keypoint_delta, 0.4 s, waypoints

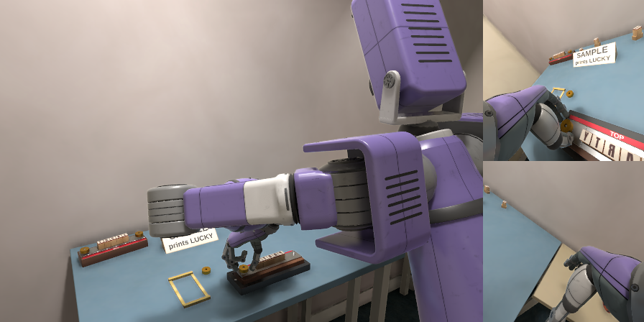R 457 377 1091, 0 100 0, -49 0 87, 96, tips 15 -12 123, 21 106 124, 4 106 125, -13 107 122. L -1 505 780, 0 100 1, 99 0 -16, 28, tips 15 -25 124, 24 -68 125, 6 -67 125, -10 -40 66. Base. Camera 561, 0 27 96, 100 1 0

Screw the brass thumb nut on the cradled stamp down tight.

R500500500500500500500500500 L499501501490501497512501497t500498500i500508500m500508500r499500500 B500500500
